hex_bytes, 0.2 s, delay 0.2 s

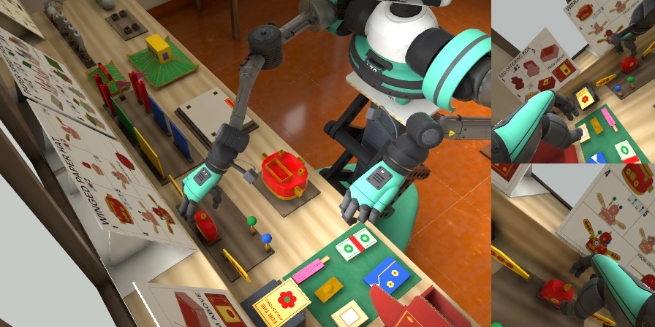R -159 941 587, -6 100 -5, -81 -7 -58, 55, tips 15 12 124, 24 82 125, 6 82 125, -10 40 66, -21 39 60. L 193 792 482, -4 100 -4, 81 6 58, 21, tips 15 -29 124, 24 -65 125, 6 -65 125, -10 -40 66, -21 -39 60. Base. Camera 1057, -4 79 62, 100 5 0

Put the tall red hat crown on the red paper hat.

7FE7EF8E68008008006CD800800800800800800800800800800800800800800800800800800800800800C6A800800800800800800800800800800800800800800800800800800
